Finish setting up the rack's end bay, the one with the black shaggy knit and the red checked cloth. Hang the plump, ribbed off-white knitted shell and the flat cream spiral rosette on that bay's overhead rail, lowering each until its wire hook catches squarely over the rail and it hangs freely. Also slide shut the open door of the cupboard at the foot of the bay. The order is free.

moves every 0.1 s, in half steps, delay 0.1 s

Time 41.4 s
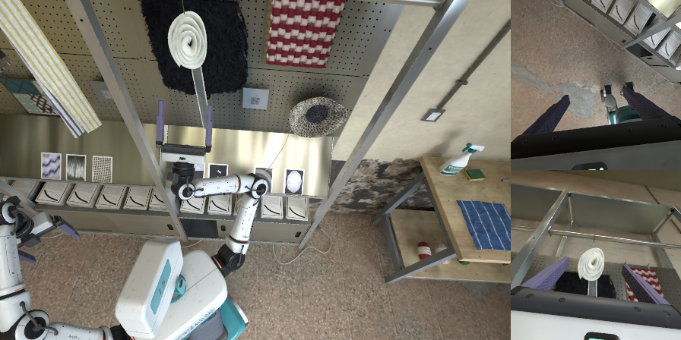C556 R462632399505424564600504496128e518722382 L347733322500600500578500562128e369702259

R500550500e502544502 L500550500e497542494
R500542500e500542500 L500542500e500540498
R500538500e500540500 L500538500e500540500
R500536500e498538500 L500536500e500540502
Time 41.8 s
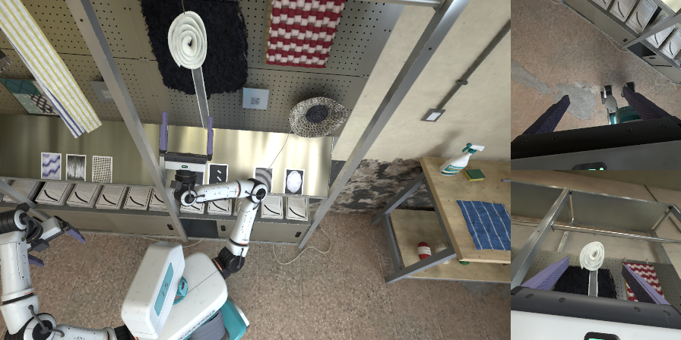C556 R462643399505424564600504496128e518732383 L347744322500600500578500562128e369712258

R500538500e500538500 L500538500e500540502
R500542500e500540500 L500542500e500540500
R500542500e500540500 L500542500e500540500
R500538500e498538500 L500536500e500540502
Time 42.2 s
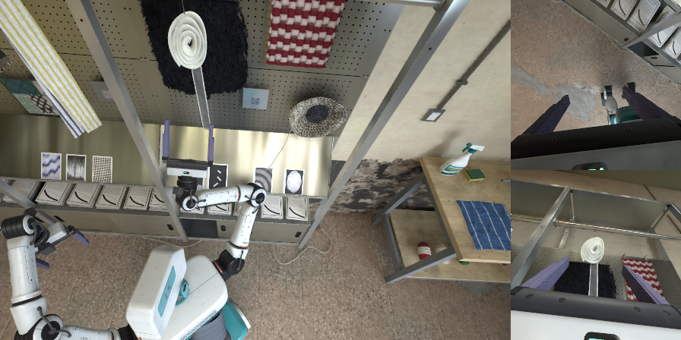C556 R462652399505424564600504496128e518741383 L347753322500600500578500562128e369721258

R500536500e498538498 L500536500e500540502
R500540500e500540500 L500540500e500540500
R500538500e500540500 L500540500e500540500
R500540500e500540500 L500540500e500540500
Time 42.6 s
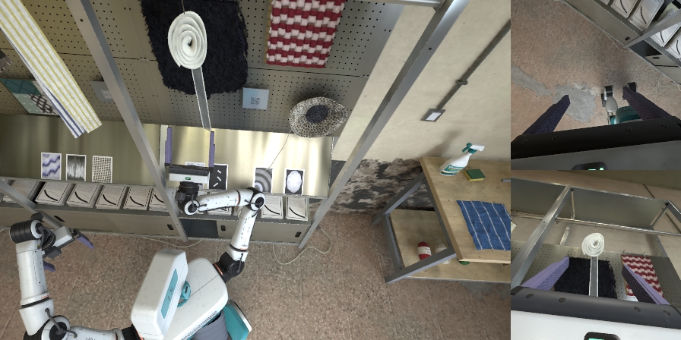C556 R462661399505424564600504496128e518750383 L347762322500600500578500562128e369730259

R500538500e500540500 L500538500e500540500
R500538500e500538500 L500538500e500540502
R500532500e498536498 L500534500e502540504
R500522500e496530497 L500524500e505534507
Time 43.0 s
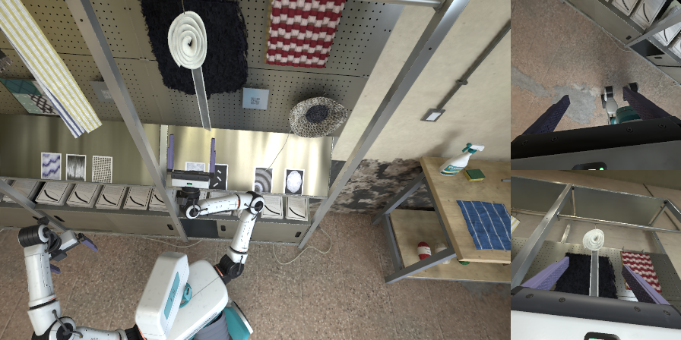C556 R462669399505424564600504496128e518758382 L347770322500600500578500562128e369738259

R500512500 L500510500e503518506
hold
hold
hold
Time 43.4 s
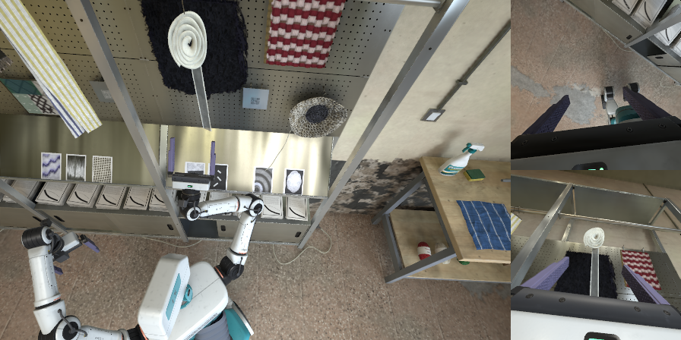C556 R462671399505424564600504496128e518760382 L347772322500600500578500562128e369741260

hold
R490514503
R479530507498500500500
R463548513496500502500
